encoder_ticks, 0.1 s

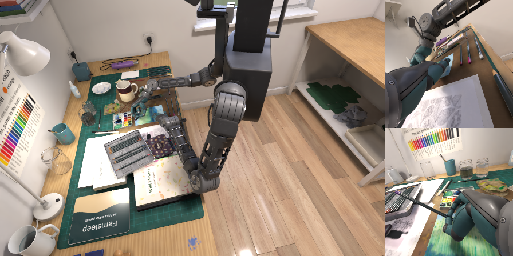R joints 27 15 -31 79 64 -53 11, 578 0 769, -24 67 -70, 94 33 -1, 0, tips 19 36 106, 20 52 107, 6 45 63, -10 43 56. L joints 8 29 -48 115 14 -46 14, 423 -3 727, 18 -17 -97, -71 66 -25, 21, tips 55 -104 75, 24 -133 108, 5 -146 109, -16 -135 107. Torso joints 368. Base. Camera 23 804 1678, 18 -64 -75, -98 -22 -5
2352,2222,1694,2947,2776,1448,2178,0,19,36,106,20,52,107,6,45,63,-10,43,56,2138,2377,1502,3355,2213,1520,2205,21,55,-104,75,24,-133,108,5,-146,109,-16,-135,107,368,0,0,2048

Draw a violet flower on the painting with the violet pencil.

2349,2222,1694,2947,2776,1449,2178,0,22,51,98,22,38,95,6,45,63,-10,43,56,2146,2372,1495,3344,2222,1489,2203,6,55,-104,75,24,-124,115,4,-144,111,-15,-132,110,368,0,0,2048
